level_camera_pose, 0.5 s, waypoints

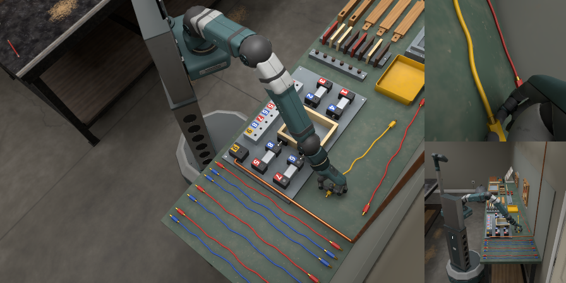R 225 1283 450, -16 91 -37, 91 -1 -41, 4, tips 18 33 105, 18 60 107, 6 44 70. Base. Camera 2100, -14 87 48, 99 16 0
R556821362484591463591499459004t500500500i500500500m500500500 B500500500

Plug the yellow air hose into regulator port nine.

R556821363484591463591500459000t502515492i503485492m500500495
